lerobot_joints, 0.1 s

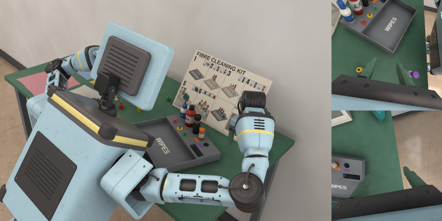R joints 152 65 -84 101 -73 115 -140, 466 -387 141, 0 0 -100, 0 -100 0, 89. L joints 128 62 -60 125 124 -83 -22, 391 168 126, -3 -58 -82, -100 6 0, 55. Torso joints 249. Base. Camera -420 -804 920, 61 56 -56, 70 -71 6
{"right_j1.pos": 151.8, "right_j2.pos": 65.5, "right_j3.pos": -84.3, "right_j4.pos": 101.4, "right_j5.pos": -72.8, "right_j6.pos": 115.4, "right_j7.pos": -139.5, "right_grip.pos": 81, "left_j1.pos": 128.2, "left_j2.pos": 61.7, "left_j3.pos": -59.5, "left_j4.pos": 125.4, "left_j5.pos": 124.5, "left_j6.pos": -82.6, "left_j7.pos": -22.5, "left_grip.pos": 50, "t1.pos": 249.2, "forward.pos": 0.0, "left.pos": 0.0, "turn_left.pos": 0.0}

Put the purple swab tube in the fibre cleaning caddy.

{"right_j1.pos": 151.6, "right_j2.pos": 65.5, "right_j3.pos": -84.4, "right_j4.pos": 101.5, "right_j5.pos": -72.9, "right_j6.pos": 115.2, "right_j7.pos": -139.5, "right_grip.pos": 81, "left_j1.pos": 124.9, "left_j2.pos": 65.7, "left_j3.pos": -57.3, "left_j4.pos": 124.0, "left_j5.pos": 129.3, "left_j6.pos": -87.2, "left_j7.pos": -34.4, "left_grip.pos": 50, "t1.pos": 250.7, "forward.pos": 0.0, "left.pos": 0.0, "turn_left.pos": 0.0}
